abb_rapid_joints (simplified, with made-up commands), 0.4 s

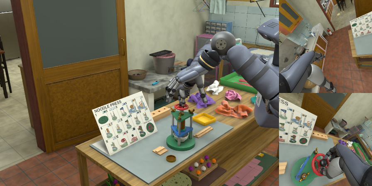R joints 107 27 -112 108 77 -102 142, 511 -161 281, 0 0 -100, 44 -90 0, 19, tips 15 23 124, 15 70 125, 7 44 75, -10 40 66, -22 39 59. L joints 8 105 32 96 103 -92 13, 415 476 579, 0 0 -100, -100 0 0, 96, tips 15 12 123, 21 -106 124, 4 -106 125, -13 -107 122, -28 -104 102. Torso joints 785. Base. Camera 317 1412 978, 25 -89 -37, -97 -26 -3
T_ROB_R: MoveAbsJ [106.6,27.0,-111.5,107.7,77.2,-101.6,141.7], v10, fine, tool0;
T_ROB_R: g_MoveTo 18.9;
T_ROB_R: Set_thumb [14.9,23.1,124.2];
T_ROB_R: Set_index [14.7,70.3,125.0];
T_ROB_R: Set_middle [6.7,43.8,74.5];
T_ROB_R: Set_ring [-9.9,40.4,66.2];
T_ROB_R: Set_little [-21.6,39.1,59.4];
T_ROB_L: MoveAbsJ [8.4,104.5,32.2,95.7,102.9,-91.5,13.2], v10, fine, tool0;
T_ROB_L: g_MoveTo 96.0;
T_ROB_L: Set_thumb [15.0,12.0,123.1];
T_ROB_L: Set_index [21.1,-105.7,124.2];
T_ROB_L: Set_middle [4.0,-106.2,125.3];
T_ROB_L: Set_ring [-12.6,-106.9,121.5];
T_ROB_L: Set_little [-28.1,-104.4,102.2];
Set_torso [785.1];
Set_base [0.0,0.0,0.0];

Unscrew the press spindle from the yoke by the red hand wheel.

T_ROB_R: MoveAbsJ [102.9,21.0,-111.3,93.4,91.4,-108.7,163.9], v150, fine, tool0;
T_ROB_R: g_MoveTo 18.4;
T_ROB_R: Set_thumb [14.6,22.9,124.1];
T_ROB_R: Set_index [14.5,70.1,125.0];
T_ROB_R: Set_middle [6.6,43.3,74.7];
T_ROB_R: Set_ring [-10.0,39.8,65.6];
T_ROB_R: Set_little [-20.6,38.5,59.2];
T_ROB_L: MoveAbsJ [8.3,104.9,32.3,95.6,103.2,-91.4,13.3], v10, fine, tool0;
Set_torso [784.0];
Set_base [-0.1,0.0,0.0];
